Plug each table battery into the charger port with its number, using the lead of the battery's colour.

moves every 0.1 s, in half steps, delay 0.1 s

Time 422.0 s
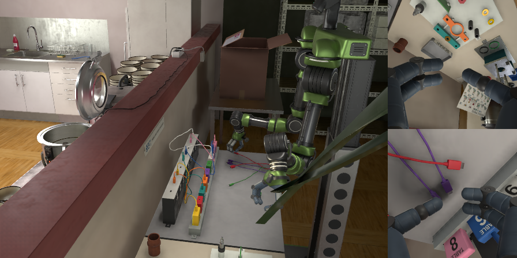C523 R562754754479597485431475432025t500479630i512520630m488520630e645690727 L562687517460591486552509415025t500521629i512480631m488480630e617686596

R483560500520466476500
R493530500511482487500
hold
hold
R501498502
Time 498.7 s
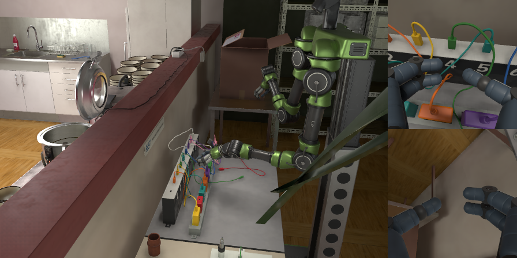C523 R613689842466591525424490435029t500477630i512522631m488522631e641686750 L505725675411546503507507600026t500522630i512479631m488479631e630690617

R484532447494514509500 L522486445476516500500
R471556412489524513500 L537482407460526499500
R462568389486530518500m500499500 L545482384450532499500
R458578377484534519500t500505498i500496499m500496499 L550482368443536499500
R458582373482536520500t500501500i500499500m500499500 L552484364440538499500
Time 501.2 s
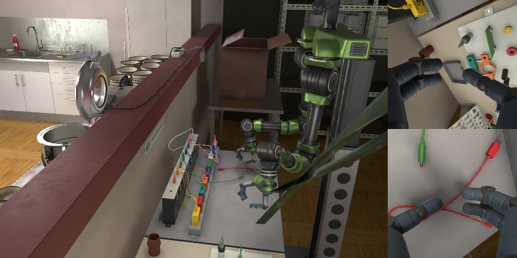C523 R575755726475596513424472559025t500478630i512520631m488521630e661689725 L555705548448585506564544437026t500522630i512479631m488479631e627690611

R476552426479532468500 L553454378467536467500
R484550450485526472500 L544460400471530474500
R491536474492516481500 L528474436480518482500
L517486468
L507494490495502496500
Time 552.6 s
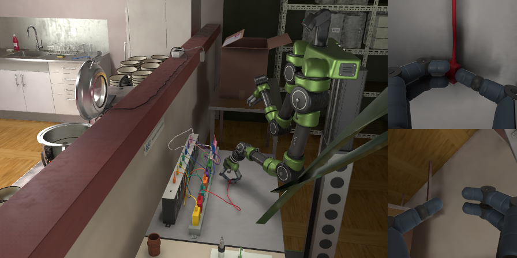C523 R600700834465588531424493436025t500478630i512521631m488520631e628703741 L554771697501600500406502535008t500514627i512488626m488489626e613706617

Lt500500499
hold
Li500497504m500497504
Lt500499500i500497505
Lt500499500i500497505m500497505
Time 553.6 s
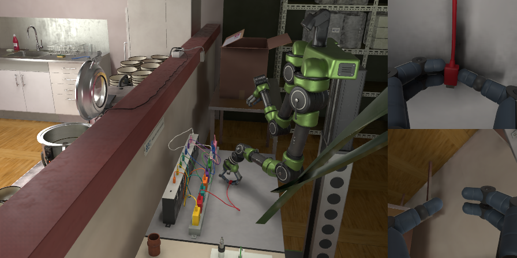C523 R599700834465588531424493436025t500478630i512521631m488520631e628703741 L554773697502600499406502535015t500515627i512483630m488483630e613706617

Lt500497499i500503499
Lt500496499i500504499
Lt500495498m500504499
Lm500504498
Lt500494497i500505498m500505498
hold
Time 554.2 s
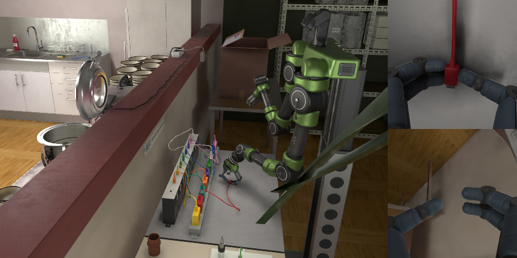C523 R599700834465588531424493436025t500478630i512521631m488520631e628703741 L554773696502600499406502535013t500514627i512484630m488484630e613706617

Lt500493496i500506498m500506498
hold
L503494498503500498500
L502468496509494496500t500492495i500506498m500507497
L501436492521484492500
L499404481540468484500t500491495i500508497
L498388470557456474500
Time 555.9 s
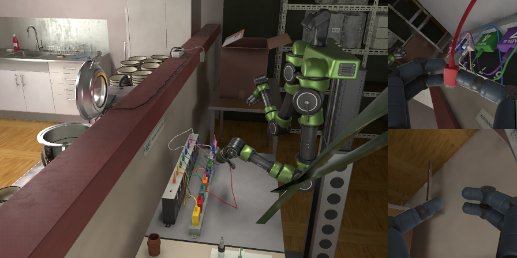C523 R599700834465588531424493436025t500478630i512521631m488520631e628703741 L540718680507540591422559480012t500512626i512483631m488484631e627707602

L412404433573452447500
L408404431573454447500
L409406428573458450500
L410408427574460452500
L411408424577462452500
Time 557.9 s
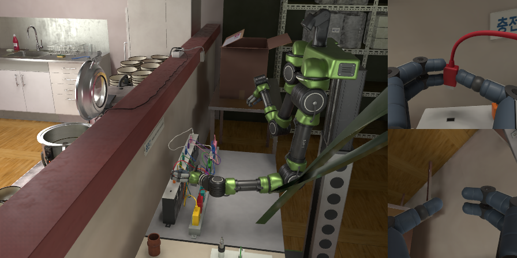C523 R599700834465588531424493436025t500478630i512521631m488520631e628703741 L474715620401487508505520598011t500512625i512483631m488484631e613707605

L491556484532488472500
hold
L500506497
hold
hold
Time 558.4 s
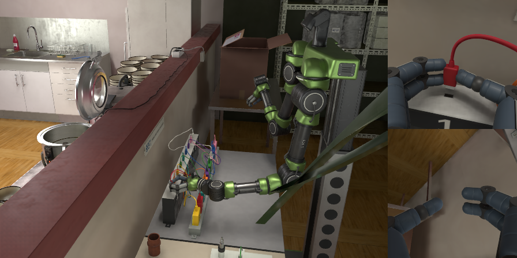C523 R599700834465588531424493436025t500478630i512521631m488520631e628703741 L472725617400502500500501600011t500512625i512483631m488484631e612707605

L503508500499496506500
L504518499499490508500
L503524498
L500520497
L499514496
L499510498
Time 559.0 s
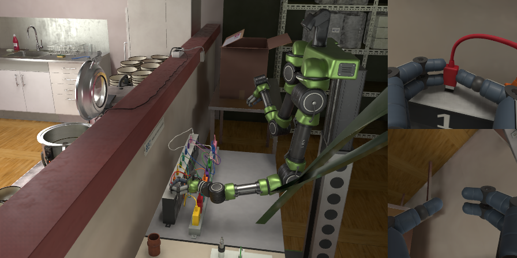C523 R599700834465588531424493436025t500478630i512521631m488520631e628703741 L472728617400499496496502600011t500512625i512483631m488484631e612707605

L500512497
L502512499
L502510499
hold
hold
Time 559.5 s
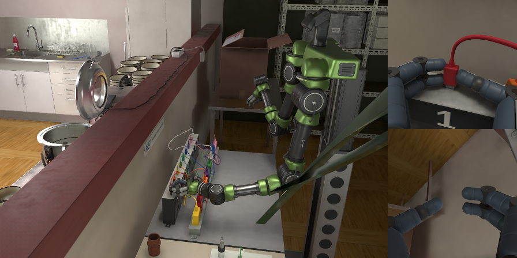C523 R599700834465588531424493436025t500478630i512521631m488520631e628703741 L472730617400499496496502600011t500512625i512483631m488484631e611707605

hold
L502510499t500487492i500513494m500514492
L503514498500500500500
L503520498
L503524498
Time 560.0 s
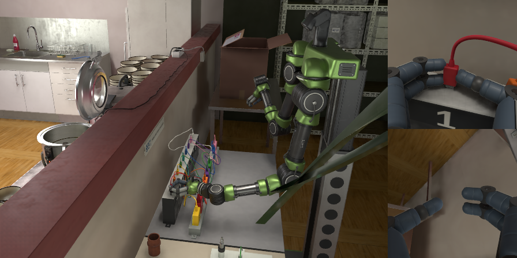C523 R599700834465588531424493436025t500478630i512521631m488520631e628703741 L471730617400499496496502600011t500512625i512483631m488484631e611707605

L502526499
L503528498
Lt500488493i500515492
hold
L502514499501500502500
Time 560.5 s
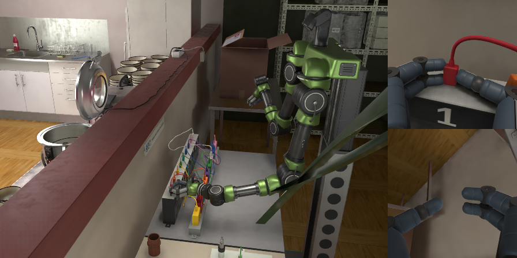C523 R600700834465588531424492436025t500478630i512521631m488520631e628703741 L471731617400500496496503600011t500512625i512483631m488484631e610707605

L503506498
L503504498
L502502499
hold
hold
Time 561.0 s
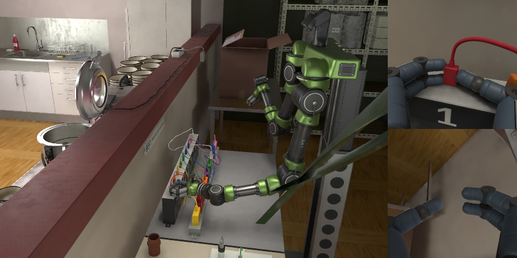C523 R599700834465588531424493436025t500478630i512521631m488520631e628703741 L471731617400500497497503600011t500512625i512484631m488484630e611707605

hold
L502500499501500502500t500494497i500508497m500507497
L504498499499500498500t500499500i500501500m500501500
L520490500499500491500t500501500i500499500m500499500
L536480499498502484500t500502500i500497500m500498500
L546470482491508477500t500503499i500497499m500497499
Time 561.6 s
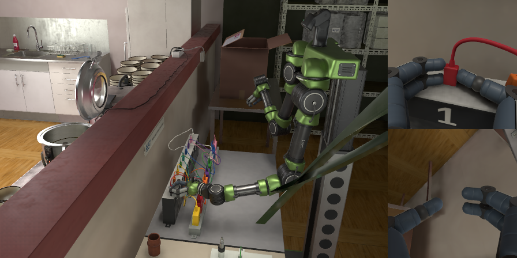C523 R599700834465588531424493436025t500478630i512521631m488520631e628703741 L472731617400502497497504600014t500514626i512482632m488482631e612707605

L548466461479514471500
L545466436465524466500t500504501
L543466420454530464500t500504503
L542468411449536463500t500504503
L542468411448538466500
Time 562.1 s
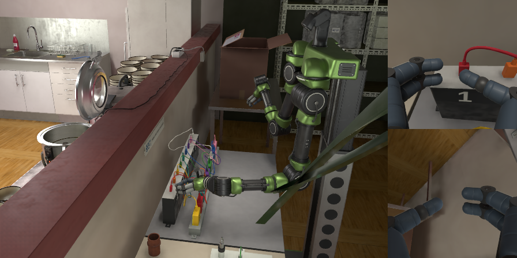C523 R600700834465588531424493436025t500478630i512521631m488520631e628703741 L481725610403522506511519598021t500518627i512480631m488480631e618707605

L539468418452538468500t500502501
L535472428459536473500t500501501
L524480451472526481500t500501501
L513488473
hold
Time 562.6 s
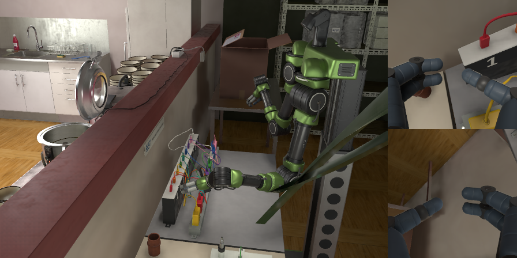C523 R599700834465588531424493436025t500478630i512521631m488520631e628703741 L489720594413546519541544580025t500521629i512480631m488480631e607706600

hold
hold
hold
L497502510503522508500
L490506520509536516500
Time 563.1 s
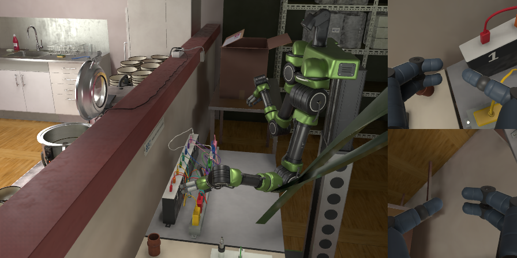C523 R599700834465588531424493436025t500478630i512521631m488520631e628703741 L489719593414547520543544579025t500522629i512480631m488480631e607706600

L481514538522526521500
L473522554535500522500
L469526569546476519500
L468528575550466521500
L469530577552466521500
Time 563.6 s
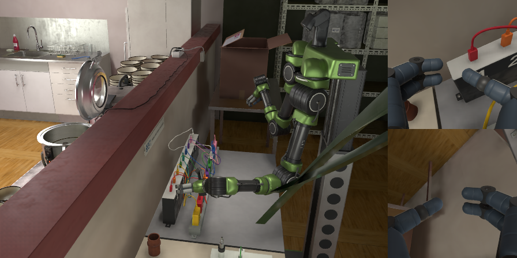C523 R599700834465588531424493436025t500478630i512521631m488520631e628703741 L483723603410530533542535584025t500522629i512480631m488480631e606706600

L467530571551468523500
L464532556541476522500
L461530538529484523500
L464524521518492522500
L470518509510496517500
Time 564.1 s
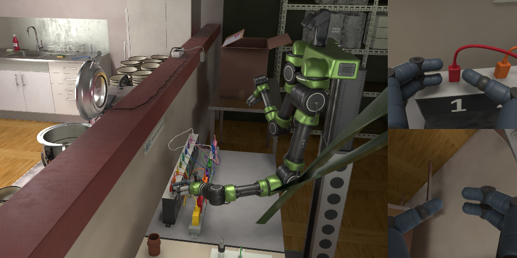C523 R599700834465588531424493436025t500478630i512521631m488520631e628703741 L475729616402505521521512597025t500522629i512480631m488480631e609707603

L482508503504498512500
hold
hold
hold
hold
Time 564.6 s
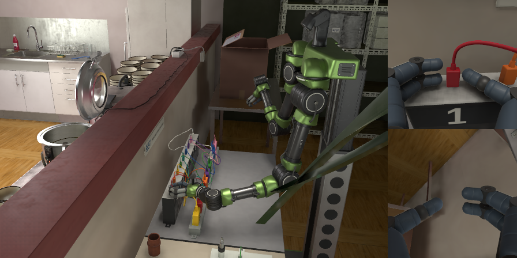C523 R599700834465588531424493436025t500478630i512521631m488520631e628703741 L473730617402500520520512597025t500522629i512480631m488480631e606706603

hold
L498502501
L497504502t500496500i500504500m500504500
L497504502502500499500t500495500i500505500m500505500
Lt500495500i500505500m500505500
Lt500495500i500505500m500505500
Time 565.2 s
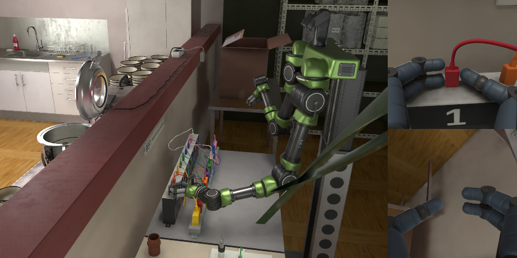C523 R599700834465588531424493436025t500478630i512521631m488520631e628703741 L472730617402500520520511597017t500517629i512483631m488484631e605706603

Lt500495500i500502500m500505500
Lt500497498i500503499m500502499
Lt500491494i500507496m500507496
Lt500486489i500512493m500511493
Lt500485489i500513493m500512493
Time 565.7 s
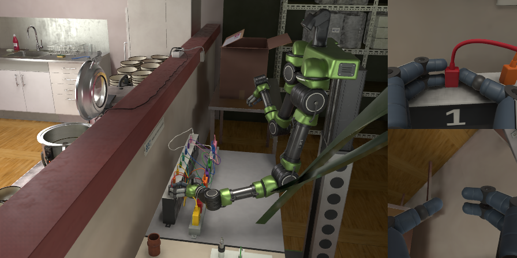C523 R599700834465588531424493436025t500478630i512521631m488520631e628703741 L472730617402500520520511597013t500515629i512485631m488485631e605706603

Lt500485490m500513493
L503500498
Lt500486491
hold
hold
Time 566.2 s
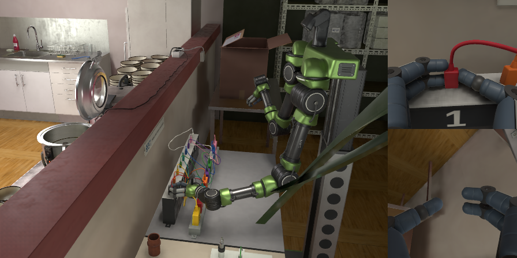C523 R599700834465588531424493436025t500478630i512521631m488520631e628703741 L471730617402500520520511597010t500514628i512487630m488486630e605706603

L502502499
L500504500t500485490i500512494
L500508500
L500514500
L502518499
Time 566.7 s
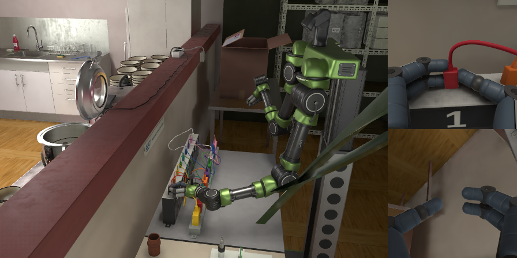C523 R600700834465588531424493436025t500478630i512521631m488520631e628703741 L471730617402500520520511597009t500513627i512487630m488485630e604706603

L503522500
hold
hold
L503514498
L503506498
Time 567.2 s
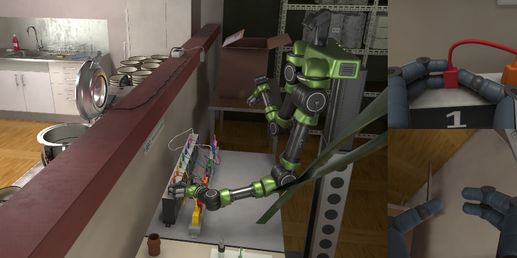C523 R600700834465588531424493436025t500478630i512521631m488520631e628703741 L471731617402499520520512597009t500513627i512487630m488485630e604706602

L503504498
L503502498
hold
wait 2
L502502499t500487491i500510494m500512494
L502500499500500497500t500495496i500503497m500505497
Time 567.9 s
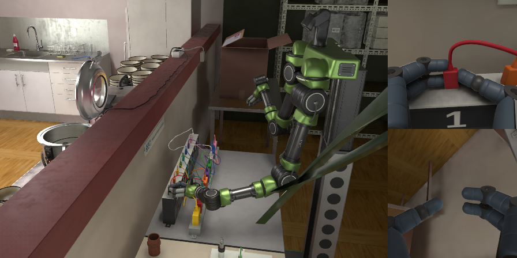C523 R599700834465588531424493436025t500478630i512521631m488520631e628703741 L471730617402500520520511597009t500513627i512487630m488485630e604706603

L516492496499500491500t500505501i500495500m500497500
L535484490494502482500t500508502i500492501m500494501
L546474475484508477500t500509502i500492501m500494501
L546468455472516475500t500506502i500495501
L544464434458524476500t500502500i500498500m500499500
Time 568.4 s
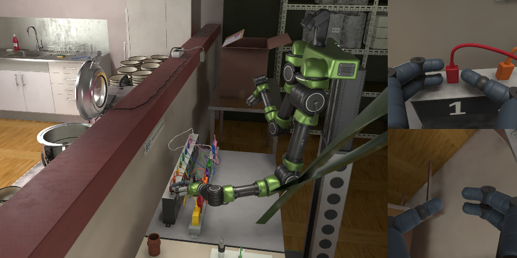C523 R599700834465588531424493436025t500478630i512521631m488520631e628703741 L476728615403511522523514596024t500521629i512480630m488480630e609707603

L542466421448532476500
L541466414442538478500t500499500
L540466412442540478500
L539468418446540480500
L535470428454536484500
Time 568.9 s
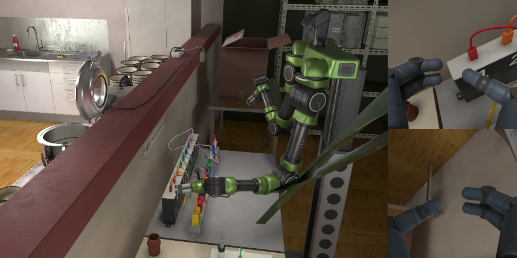C523 R599700834465588531424493436025t500478630i512521631m488520631e628703741 L484722600414536535548541578025t500521629i512479630m488479630e605706599

L524478451469526488500
L511486475484514494500
L504494492
hold
hold
